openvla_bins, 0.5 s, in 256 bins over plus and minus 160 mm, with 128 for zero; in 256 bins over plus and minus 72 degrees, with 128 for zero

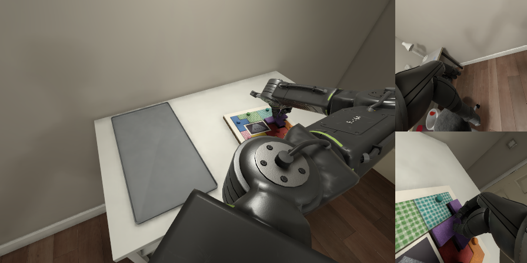R 331 -68 783, 11 68 72, 73 -55 40, 8, tips 13 30 104, 18 53 105, 3 49 103, -8 34 56, -18 33 50. L -402 452 -5, 0 69 72, 87 35 -34, 81, tips 13 10 103, 18 -89 104, 3 -90 105, -11 -90 102, -24 -88 86. Base. Head -61 46. Camera 1366, 0 -69 -72

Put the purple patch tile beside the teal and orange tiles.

126 132 131 128 127 129 0 128 128 128 128 128 128 128 128 128 128 128 128 128 128 128 128 128 128 128 128 128 255 128 128 128 128 128 128 128 128 128 128 128 128 128 128 128 128 128 128 128 128
